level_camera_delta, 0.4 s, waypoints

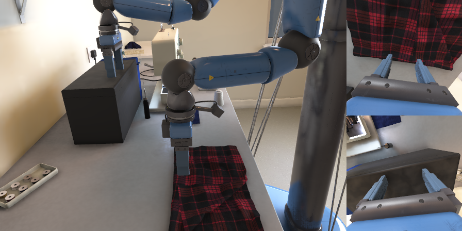R -219 231 921, 0 100 0, -8 0 -100, 94. L 2 387 562, 0 100 0, -5 0 -100, 62. Camera 449, -3 42 91, 100 6 0

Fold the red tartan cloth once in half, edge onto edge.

R500500500 L499537510500500500494
